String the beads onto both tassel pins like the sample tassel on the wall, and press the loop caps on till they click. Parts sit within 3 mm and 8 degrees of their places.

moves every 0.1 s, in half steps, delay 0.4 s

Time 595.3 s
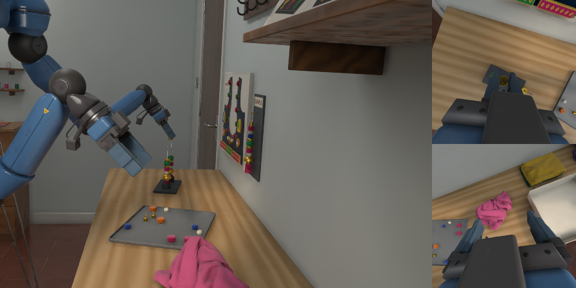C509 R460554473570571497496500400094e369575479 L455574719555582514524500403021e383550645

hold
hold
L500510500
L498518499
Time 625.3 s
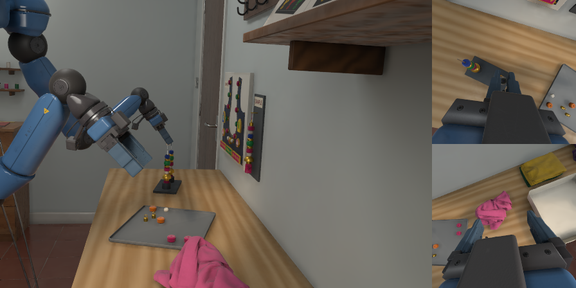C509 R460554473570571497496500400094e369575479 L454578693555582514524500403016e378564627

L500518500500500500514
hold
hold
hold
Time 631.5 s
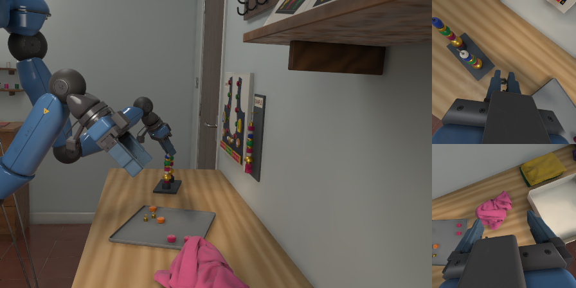C509 R460554473570571497496500400094e369575479 L458579675548582530553500415016e375571611

L494492600501520498500
L494500600501518498500
L495504596500516500500
L494502587500516500500
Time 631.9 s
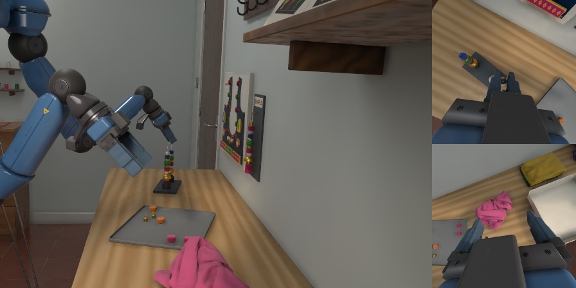C509 R460554473570571497496500400094e369575479 L457574693552582523541500409016e381563627

L496502566500512500500
L496502543500506500500
L499500520
L499498504
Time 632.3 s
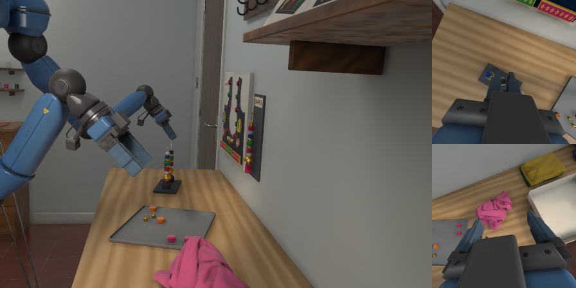C509 R460554473570571497496500400094e369575479 L455574717555582515527500404016e383553642

hold
hold
L501510498
L503518500500502500500
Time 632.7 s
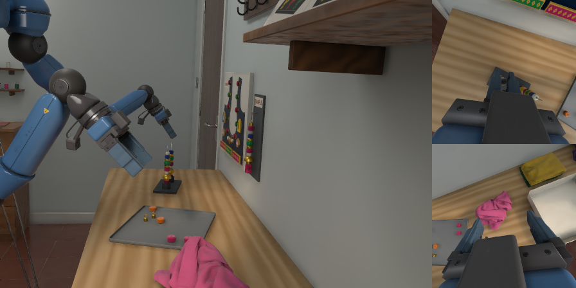C509 R460554473570571497496500400094e369575479 L455574721555582514525500403016e383549647

L500522500
L500522500
L498532499
L500540500
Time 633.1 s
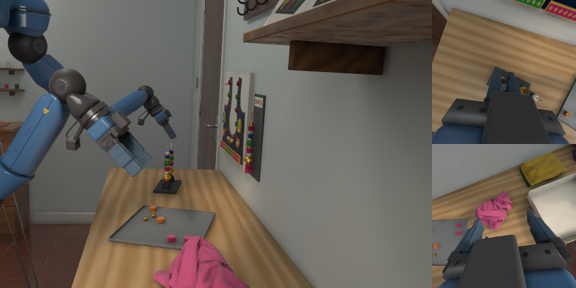C509 R460554473570571497496500400094e369575479 L455577721555582514524500403016e383549646

L500536500
L500524500500500500514
L500512500
hold
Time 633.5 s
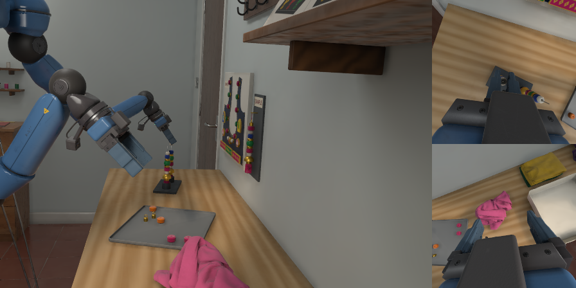C509 R460554473570571497496500400094e369575479 L455584721555582514524500403016e382550645

hold
hold
hold
hold
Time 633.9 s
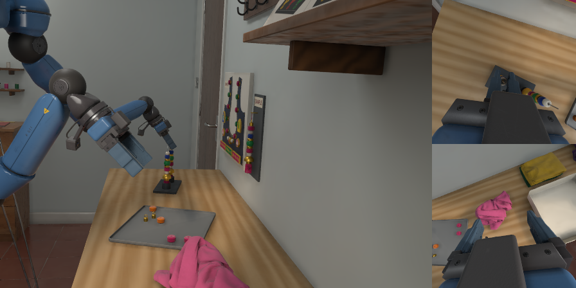C509 R460554473570571497496500400094e369575479 L455587721555582514524500403024e382551645

hold
L478498495
L454500486500500500509
L431502470
L422504453
L449510426500502500500
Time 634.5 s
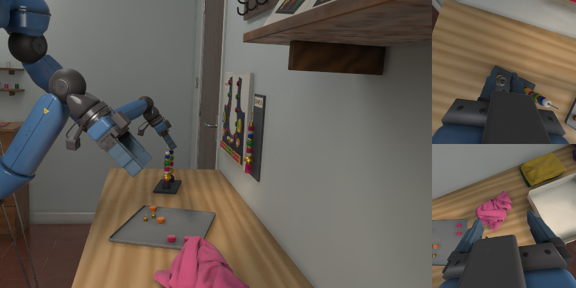C509 R460554473570571497496500400094e369575479 L455587720555582514524500403030e381552644

L484516402500504500500
L511518391500506500500
L522520389500506500500
L524520391500506500500
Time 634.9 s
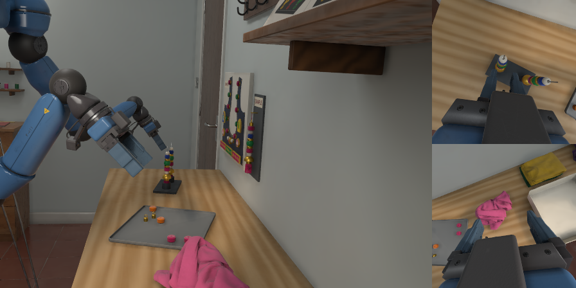C509 R460554473570571497496500400094e369575479 L440588712555582514524500403039e372563634

L521520391500506500500
L521520391498506499500
L521520391498506499500
L522520389500506500500
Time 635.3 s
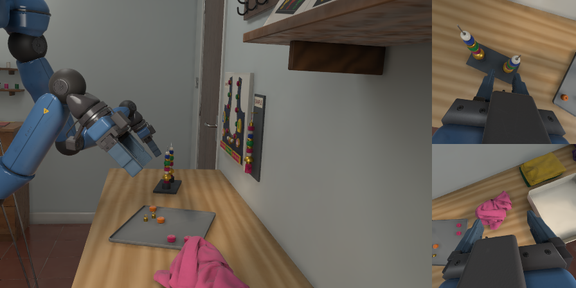C509 R460554473570571497496500400094e369575479 L443592689556582512521501402039e368571617

L524520391500506500500
L522520392499506502500
L521520391498506499500
L521520391498506499500
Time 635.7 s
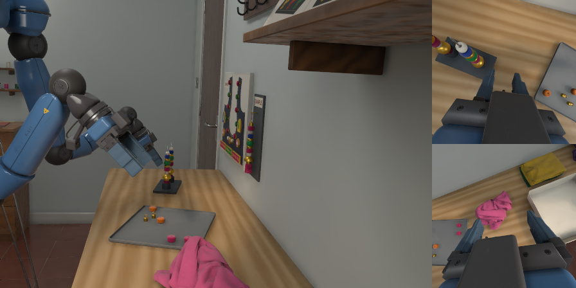C509 R460554473570571497496500400094e369575479 L447596665556582510517500401039e362576603

L520518393500506500500
L522518392500506500500
L522520392498506499500
L521520391498506499500
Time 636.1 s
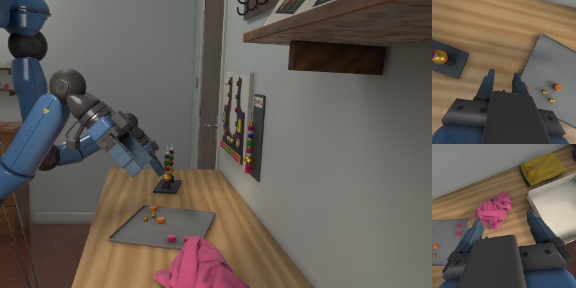C509 R460554473570571497496500400094e369575479 L452601641557582508513500401039e355578593

L521520391500506500500
L521520391500506500500
L521520391497506500500
L522518392497506500500
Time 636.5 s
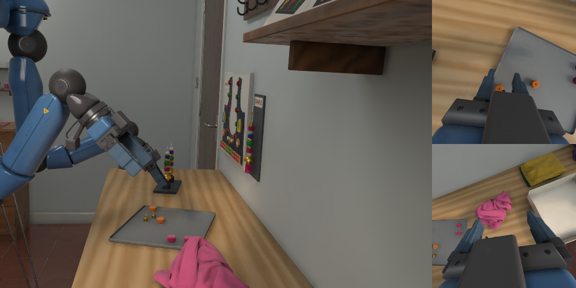C509 R460554473570571497496500400094e369575479 L457605617557582505509500400039e350578589

L522520392500506500500
L522520392500506500500
L521518394498506499500
L520516395498506499500
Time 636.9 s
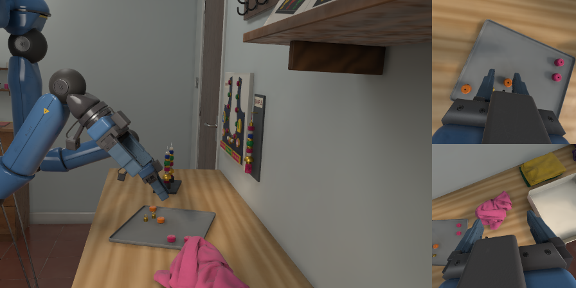C509 R460554473570571497496500400094e369575479 L462609593557582503505500400039e351578589

L519516403
L515512424499504502500
L509508451
L503504477
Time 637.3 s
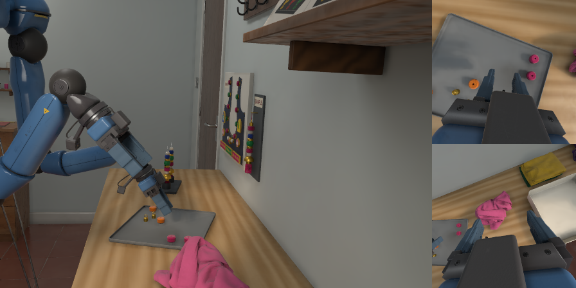C509 R460554473570571497496500400094e369575479 L467614566557582501500501400039e357578587

hold
hold
hold
L500500500
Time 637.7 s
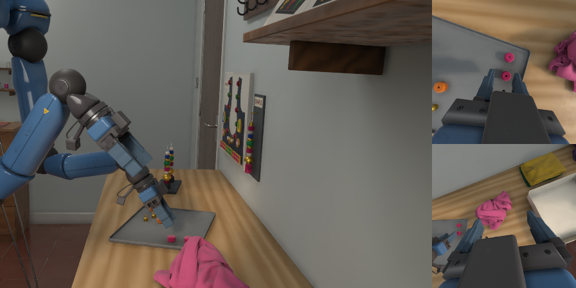C509 R460554473570571497496500400094e369575479 L469616554557582500499500400039e362577584

L506506499
L515518497
L518530497
L511538499
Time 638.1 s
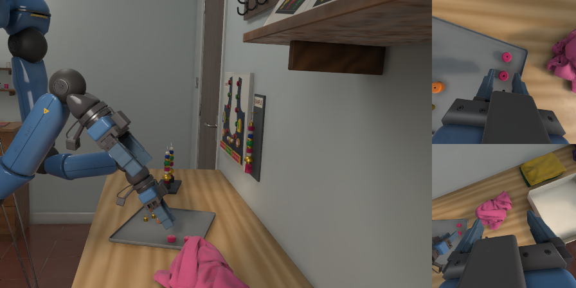C509 R460554473570571497496500400094e369575479 L469616554557582499499500400039e362577584

L506536499
L500526500
L498516499501500498461
L498508499
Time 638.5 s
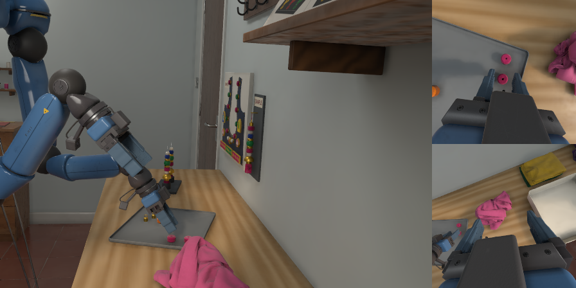C509 R460554473570571497496500400094e369575479 L472623554557582499499500400039e364576583

L500502500
hold
hold
hold
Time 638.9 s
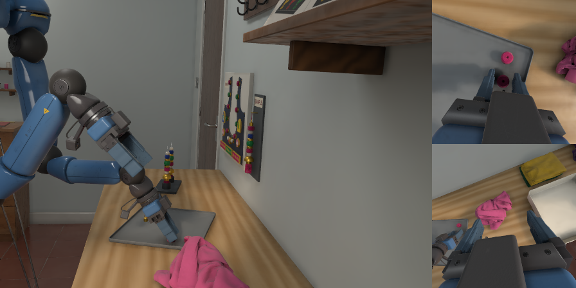C509 R460554473570571497496500400094e369575479 L473627554557582500499501400035e365576583

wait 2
L500478500
L499456504
L497438526
L493432553500498500500
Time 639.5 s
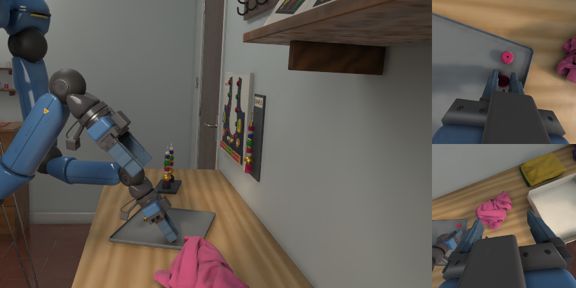C509 R460554473570571497496500400094e369575479 L473627554557582500499501400026e364576583

L489442581499494502500
L487458600500494500500
L487464605500494500500
L486464607500492500500
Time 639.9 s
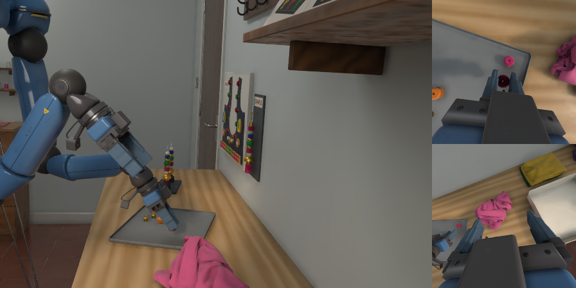C509 R460554473570571497496500400094e369575479 L472615559557582500499500400026e363577584

L487462605501492498500
L486464604503492500500
L484464606502492501500
L486462607500494500500
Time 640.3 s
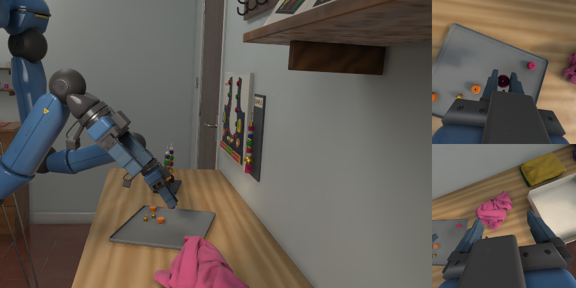C509 R460554473570571497496500400094e369575479 L468605585557582502505499400026e358577588

L487462605500494500500
L487464605502492501500
L487464605502492501500
L486464604500494500500
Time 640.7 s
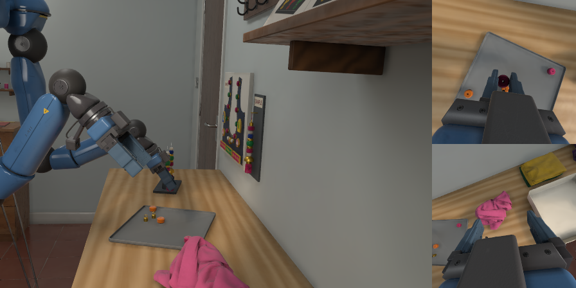C509 R460554473570571497496500400094e369575479 L465597608557582505509500400026e358577591

L484464606500494500500
L486464607500492500500
L487462605502492501500
L487462605502492501500
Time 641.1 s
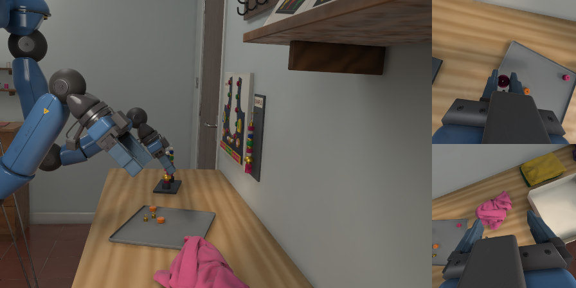C509 R460554473570571497496500400094e369575479 L463590628557582507513500401026e363577596

L486464604500494500500
L484464606501494498500
L484466606501494498500
L486472607500494500500
